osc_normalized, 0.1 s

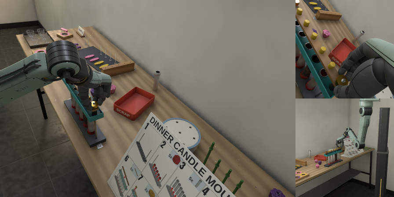R 456 -306 206, 1 -1 -100, 99 11 1, 23, tips 22 33 149, 30 77 151, 8 73 150, -13 52 68. Base. Camera 41 -715 689, 71 35 -61, 51 -85 11

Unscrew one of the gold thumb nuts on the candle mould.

[0.000, 0.000, 0.000, 0.000, 0.000, 0.000, 0.58, 0.000, 0.000, 0.000, 0.000, 0.008, 0.000, -0.001, 0.012, -0.001, 0.000, 0.000, 0.000, 0.000, 0.000, 0.000]
